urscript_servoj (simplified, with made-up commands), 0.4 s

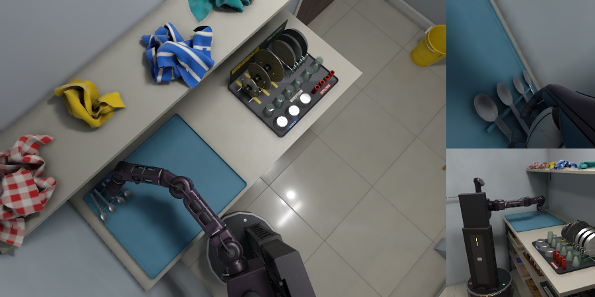R joints 94 76 -100 48 128 -62 -82, 482 -568 38, 15 -19 -97, 78 63 0, 10, tips 14 24 91, 15 55 91, 5 37 62, -9 34 56, -18 33 50. Torso joints 579. Base. Camera 40 -339 1290, -7 -20 -98, -95 32 0
servoj([1.6440, 1.3263, -1.7539, 0.8378, 2.2316, -1.0889, -1.4233])
rq_move(224)
set_thumb([0.014, 0.024, 0.091])
set_index([0.015, 0.055, 0.091])
set_middle([0.005, 0.037, 0.062])
set_ring([-0.009, 0.034, 0.056])
set_little([-0.018, 0.033, 0.050])
set_torso([0.579])
set_base([0.000, 0.000, 0.0000])

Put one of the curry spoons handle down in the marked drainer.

servoj([1.5469, 1.3238, -1.7429, 0.8432, 2.2893, -1.0145, -1.4734])
set_index([0.014, 0.055, 0.092])
set_ring([-0.008, 0.034, 0.056])
set_little([-0.018, 0.033, 0.051])
